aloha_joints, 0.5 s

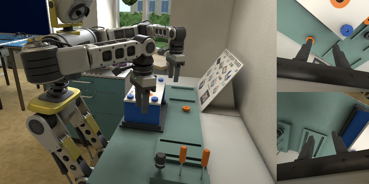R joints 102 52 -94 105 -82 93 16, 436 -230 178, 0 1 -100, -59 81 1, 44. L joints 100 24 -94 76 99 -93 -99, 516 112 181, -1 0 -100, -48 88 0, 52. Torso joints 374. Base. Camera 567 -849 496, -21 90 -39, 97 24 2
[1.747, 0.423, -1.640, 1.334, 1.730, -1.617, -1.732, 0.47, 1.773, 0.915, -1.636, 1.824, -1.423, 1.625, 0.279, 0.40, 0.374, 0.000, 0.000, 0.000]

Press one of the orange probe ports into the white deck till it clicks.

[1.585, 0.198, -1.719, 0.855, 1.677, -1.471, -1.486, 0.47, 1.725, 0.961, -1.659, 1.614, -1.482, 1.601, -0.731, 0.40, 0.374, 0.000, 0.000, 0.000]
